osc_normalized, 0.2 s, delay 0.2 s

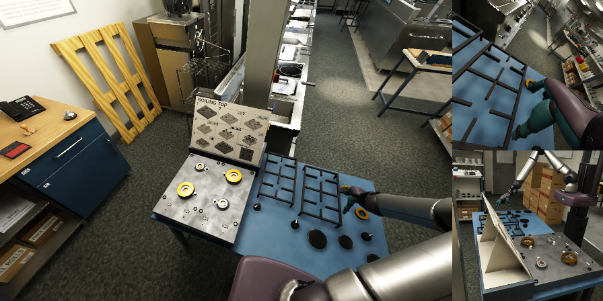R 553 -221 114, 0 0 -100, 99 -17 0, 95, tips 15 -8 124, 24 102 126, 6 102 126, -10 40 66, -21 39 60. Base. Camera 16 180 886, 62 23 -75, 35 -94 0

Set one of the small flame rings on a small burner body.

[0.066, -0.234, -0.122, 0.000, 0.000, 0.000, -0.98, 0.000, 0.000, 0.000, 0.000, 0.000, 0.000, 0.000, 0.000, 0.000, 0.000, 0.000, 0.000, 0.000, 0.000, 0.000, 0.000, 0.000, 0.000]
